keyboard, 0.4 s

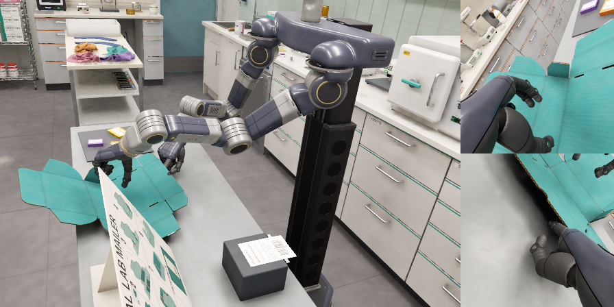R -147 664 1120, 3 100 4, -58 5 -81, 0, tips 38 83 86, 26 141 100, 5 40 64, -10 37 59, -21 38 54. L -289 563 902, -12 99 2, 91 12 -41, 56, tips 15 -12 124, 24 -83 125, 6 -82 125, -10 -40 66, -21 -39 59. Base. Camera 1519, 3 46 89, 100 -7 0

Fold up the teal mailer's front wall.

L> d32 f28 w8 k2 e13 l6 x1
